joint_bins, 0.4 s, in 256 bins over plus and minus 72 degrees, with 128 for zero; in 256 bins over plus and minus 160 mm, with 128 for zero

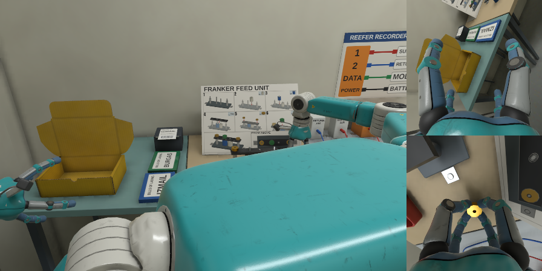R joints 72 60 -64 68 -92 88 -75, 564 -400 29, 0 0 -100, 13 -99 0, 20, tips 0 -16 122, 16 0 122, 0 17 122, -17 0 122. L joints 2 42 48 123 -82 88 -129, 373 426 182, 69 -62 -37, -71 -68 -19, 126, tips 0 73 123, 73 0 123, 0 -73 123, -73 0 123. Torso joints 399. Base. Camera -232 238 532, 88 -27 -40, -31 -95 -3

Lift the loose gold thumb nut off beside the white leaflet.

126 126 127 126 127 126 128 9 128 128 128 128 128 128 128 128 128 128 128 128 128 128 128 128 128 128 128 255 128 128 128 128 128 128 128 128 128 128 128 128 128 128 128 128
